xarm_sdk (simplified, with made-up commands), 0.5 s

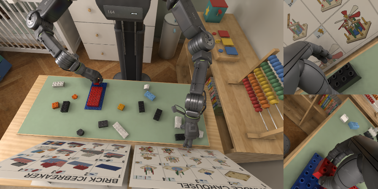R 349 -148 67, 0 -1 -100, -2 100 -1, 26, tips 13 21 104, 19 59 105, 5 59 105, -8 34 48, -18 33 44. L 640 350 50, 0 0 -100, -99 -11 0, 77, tips 13 5 104, 19 -84 105, 5 -84 105, -8 -34 55, -18 -33 50. Base. Camera 803 132 700, -51 0 -86, -5 100 3
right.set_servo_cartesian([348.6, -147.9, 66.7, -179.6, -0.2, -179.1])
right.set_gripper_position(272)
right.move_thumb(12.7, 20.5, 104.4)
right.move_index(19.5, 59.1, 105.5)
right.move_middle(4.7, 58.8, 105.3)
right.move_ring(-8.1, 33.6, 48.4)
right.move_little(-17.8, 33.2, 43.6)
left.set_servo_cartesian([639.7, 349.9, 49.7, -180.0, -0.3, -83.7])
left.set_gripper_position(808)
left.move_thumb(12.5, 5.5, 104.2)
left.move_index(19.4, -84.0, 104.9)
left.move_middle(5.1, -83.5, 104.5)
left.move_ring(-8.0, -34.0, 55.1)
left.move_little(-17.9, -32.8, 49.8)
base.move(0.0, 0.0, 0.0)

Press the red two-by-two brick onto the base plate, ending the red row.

right.set_servo_cartesian([352.0, -147.6, 43.2, -180.4, -0.8, -178.1])
right.set_gripper_position(116)
right.move_thumb(14.7, 47.5, 94.4)
right.move_index(17.8, 44.9, 101.6)
right.move_middle(4.2, 45.7, 100.2)
right.move_ring(-8.1, 34.9, 47.2)
right.move_little(-18.0, 34.9, 43.0)
left.set_servo_cartesian([639.7, 349.8, 49.7, -180.0, -0.3, -83.7])
left.set_gripper_position(814)
left.move_thumb(12.4, 5.5, 104.1)
left.move_middle(5.0, -83.1, 104.4)
left.move_ring(-8.0, -34.0, 55.2)
left.move_little(-17.8, -32.9, 49.9)
base.move(-0.2, 0.2, 0.0)
